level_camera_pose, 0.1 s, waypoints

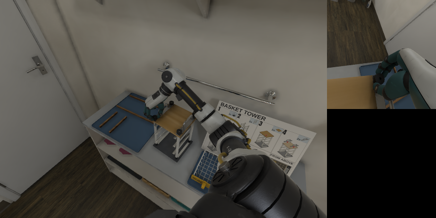R -43 534 515, 0 100 0, -96 0 -29, 18, tips 16 30 124, 23 63 125, 6 64 124, -9 41 63, -21 39 56. Base. Head -43 43. Camera 786, 0 68 73, 100 0 0
R489634379500600500404500471018t500500500i500500500m500500500r500500500l500500500 B500500500 E500500

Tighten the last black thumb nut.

R489633379500600500404500527004t500514496i499494498m500493498r499500497l501501498 E501499
